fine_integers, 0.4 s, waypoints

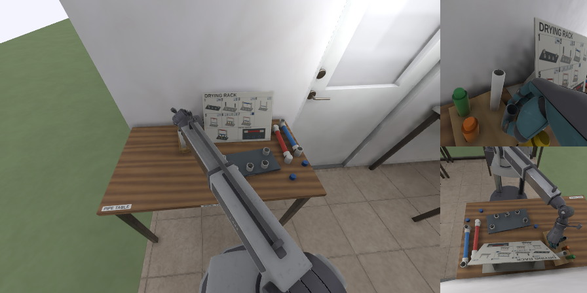R 767 439 96, 25 32 -91, 77 -63 -1, 24, tips 15 26 122, 24 66 123, 6 64 124, -9 31 79, -18 32 70. Base. Camera 37 182 747, 67 8 -74, 12 -99 0
76665,43912,9562,-26276,-12437,-5523,2378,1511,2612,12187,2387,6630,12273,622,6350,12357,-862,3125,7854,-1838,3219,7045,0,0,0

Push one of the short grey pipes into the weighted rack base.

76683,43928,9554,-26275,-12435,-5524,2314,1500,2522,12162,2389,6084,12229,619,6449,12233,-867,3128,7847,-1743,3283,7047,-5,14,-1
